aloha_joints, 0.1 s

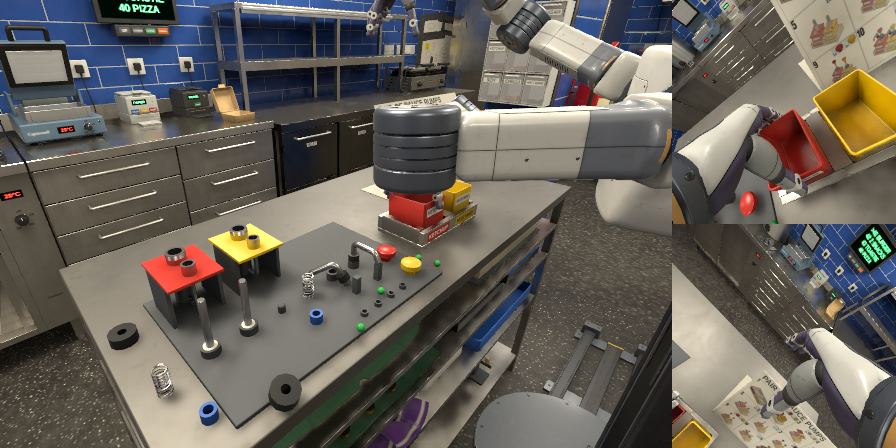R joints 112 24 -68 73 -107 100 -135, 622 -125 445, 0 0 -100, 100 0 0, 96, tips 15 -12 123, 21 106 124, 4 106 125, -13 107 122, -28 104 102. L joints 88 33 -95 122 51 -75 81, 473 20 92, -5 -6 -100, -96 27 3, 96, tips 16 13 123, 21 -107 123, 4 -105 125, -12 -105 122, -28 -102 104. Torso joints 667. Base. Camera 233 792 421, 46 -77 -45, -86 -51 0
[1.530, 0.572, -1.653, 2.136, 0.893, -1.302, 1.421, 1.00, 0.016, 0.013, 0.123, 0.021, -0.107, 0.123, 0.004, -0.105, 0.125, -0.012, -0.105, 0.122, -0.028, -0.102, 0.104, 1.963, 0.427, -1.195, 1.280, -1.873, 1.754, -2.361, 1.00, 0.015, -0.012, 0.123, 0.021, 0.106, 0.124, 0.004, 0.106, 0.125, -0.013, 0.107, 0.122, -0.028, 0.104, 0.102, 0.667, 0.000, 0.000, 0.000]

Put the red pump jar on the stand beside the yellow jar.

[1.522, 0.574, -1.659, 2.128, 0.888, -1.296, 1.416, 0.93, 0.015, 0.004, 0.125, 0.021, -0.102, 0.125, 0.004, -0.103, 0.125, -0.012, -0.102, 0.122, -0.028, -0.103, 0.103, 1.962, 0.424, -1.197, 1.272, -1.874, 1.751, -2.365, 1.00, 0.015, -0.012, 0.123, 0.021, 0.106, 0.124, 0.004, 0.106, 0.125, -0.013, 0.107, 0.122, -0.028, 0.104, 0.102, 0.666, 0.000, 0.000, 0.000]
